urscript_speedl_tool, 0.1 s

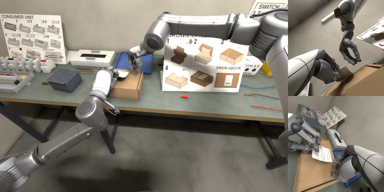R -45 384 547, -4 100 5, -66 -6 75, 12, tips 16 37 134, 24 65 136, 7 65 135, -11 65 131. L -138 384 494, 14 51 85, -8 86 -50, 0, tips 18 -45 134, 25 -57 135, 7 -59 134, -12 -54 131. Base. Camera 507, 0 73 69, 100 0 0

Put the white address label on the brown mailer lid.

speedl(in_tool([0.000, 0.000, 0.000, 0.00, 0.00, 0.00]), a=5) # right
rq_move(227) # right
set_thumb([0.000, 0.000, 0.000]) # right
set_index([0.000, 0.000, 0.000]) # right
set_middle([0.000, 0.000, 0.000]) # right
set_ring([0.000, 0.000, 0.000]) # right
speedl(in_tool([0.002, 0.028, 0.008, -0.25, 0.01, 0.01]), a=5) # left
rq_move(255) # left
set_thumb([-0.010, -0.001, 0.004]) # left
set_index([0.000, 0.000, 0.000]) # left
set_middle([0.000, 0.000, 0.000]) # left
set_ring([0.000, 0.000, 0.000]) # left
set_base([0.000, 0.000, 0.00])
